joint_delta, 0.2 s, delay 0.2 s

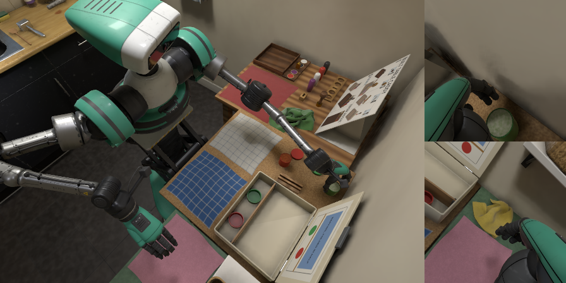R joints 53 117 -45 143 78 -48 45, 374 -327 202, -1 0 -100, 100 0 -1, 96, tips 15 -12 123, 21 106 124, 4 106 125, -13 107 122, -28 104 102. L joints 71 14 -53 46 13 -78 97, 730 223 57, 24 -11 -97, -43 -90 0, 70, tips 15 -4 125, 24 -90 126, 7 -89 125, -10 -40 66, -21 -39 59. Torso joints 231. Base. Camera 632 -310 926, -39 38 -84, 77 64 -7

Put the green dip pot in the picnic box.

Rt500500500i500500500m500500500r500500500l500500500 L491488497472490527509467t500483500i500518500m500519500l500500500
